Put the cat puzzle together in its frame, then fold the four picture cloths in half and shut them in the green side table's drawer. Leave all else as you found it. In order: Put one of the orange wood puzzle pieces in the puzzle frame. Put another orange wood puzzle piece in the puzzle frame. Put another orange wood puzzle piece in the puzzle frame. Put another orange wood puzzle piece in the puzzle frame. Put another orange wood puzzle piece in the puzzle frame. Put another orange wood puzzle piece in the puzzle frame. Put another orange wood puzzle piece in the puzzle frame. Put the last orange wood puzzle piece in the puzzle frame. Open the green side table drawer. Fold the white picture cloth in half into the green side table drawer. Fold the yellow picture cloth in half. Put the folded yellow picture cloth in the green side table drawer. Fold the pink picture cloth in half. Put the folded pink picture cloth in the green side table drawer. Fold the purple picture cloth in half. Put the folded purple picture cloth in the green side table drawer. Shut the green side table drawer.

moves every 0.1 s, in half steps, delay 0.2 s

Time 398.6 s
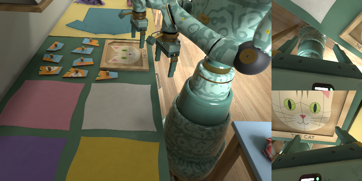C541 R509627490500600499464501593110e580579499 L534618421500600501465499594110e582571366

hold
E498490
E493465
E486432
E480406
E478395
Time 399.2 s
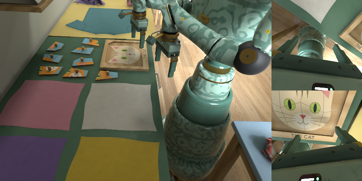C541 R509627490500600499464501593110e580579499 L534618421500600501465499594110e582571366

E480404
E486432
hold
hold
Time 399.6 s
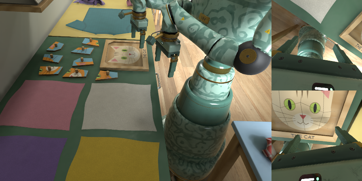C541 R509627490500600499464501593110e580579499 L534618421500600501465499594110e582571366

hold
hold
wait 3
E490503
E465509
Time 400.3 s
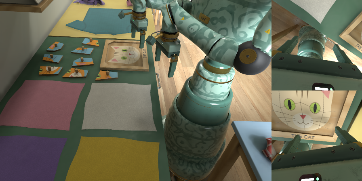C541 R509627490500600499464501593110e580579499 L534618421500600501465499594110e582571366

E433518
E403527
E385532
E384532
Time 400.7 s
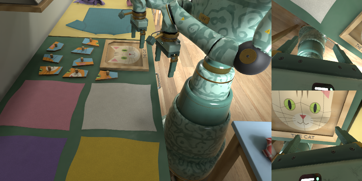C541 R509627490500600499464501593110e580579499 L534618421500600501465499594110e582571366

E402527
E435518
hold
hold
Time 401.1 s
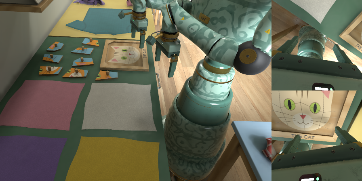C541 R509627490500600499464501593110e580579499 L534618421500600501465499594110e582571366

hold
hold
hold
hold
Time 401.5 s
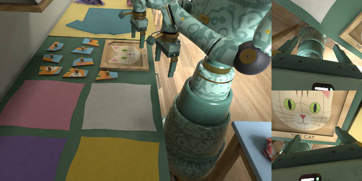C541 R509627490500600499464501593110e580579499 L534618421500600501465499594110e582571366

hold
E512504
E538515
E571528
E600540
E617547
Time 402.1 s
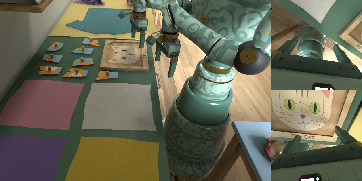C541 R509627490500600499464501593110e580579499 L534618421500600501465499594110e582571366

E618547
E599540
E566527
hold
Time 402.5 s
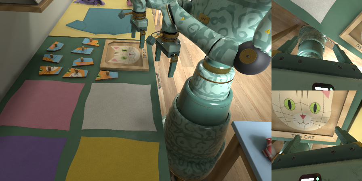C541 R509627490500600499464501593110e580579499 L534618421500600501465499594110e582571366

hold
hold
hold
hold
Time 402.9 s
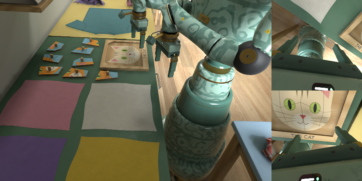C541 R509627490500600499464501593110e580579499 L534618421500600501465499594110e582571366

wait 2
E509499
E530498
E559496
E590494
E617492
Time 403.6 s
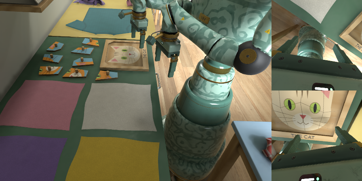C541 R509627490500600499464501593110e580579499 L534618421500600501465499594110e582571366

E639491
E652490
E657489
E653490
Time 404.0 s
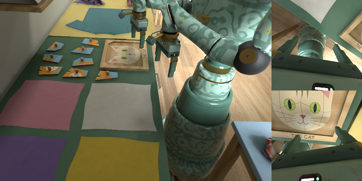C541 R509627490500600499464501593110e580579499 L534618421500600501465499594110e582571366

E639491
E617492
E589494
E556496
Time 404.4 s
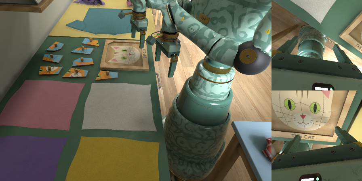C541 R509627490500600499464501593110e580579499 L534618421500600501465499594110e582571366

hold
hold
hold
hold
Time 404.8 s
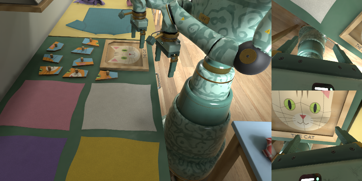C541 R509627490500600499464501593110e580579499 L534618421500600501465499594110e582571366

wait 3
E491500
E470501
E441502
E410503
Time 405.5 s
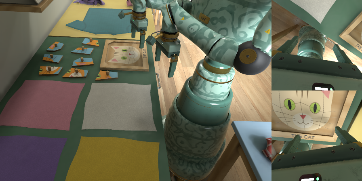C541 R509627490500600499464501593110e580579499 L534618421500600501465499594110e582571366

E382504
E361505
E348505
E346505
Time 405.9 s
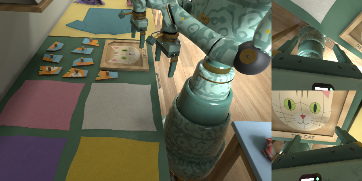C541 R509627490500600499464501593110e580579499 L534618421500600501465499594110e582571366

E352505
E367505
E390504
E420503
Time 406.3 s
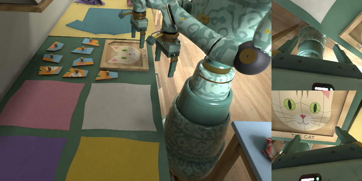C541 R509627490500600499464501593110e580579499 L534618421500600501465499594110e582571366

E453501
hold
hold
hold
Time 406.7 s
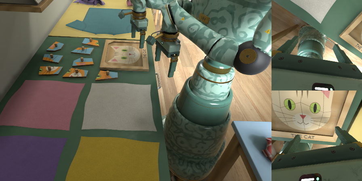C541 R509627490500600499464501593110e580579499 L534618421500600501465499594110e582571366

hold
hold
hold
R500496498500502500500 L500498486
R500494496 L498498470
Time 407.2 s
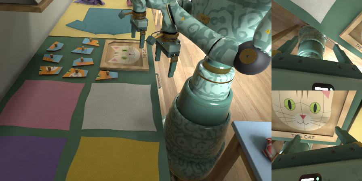C541 R509627490500600499465501594110e580579499 L534618420500600501465499594110e582571366

R500490494500504500500 L498498452
R500488492500506500500 L498498440
R500488492500508500500 L496498436
R502488492500508500500 L496498434
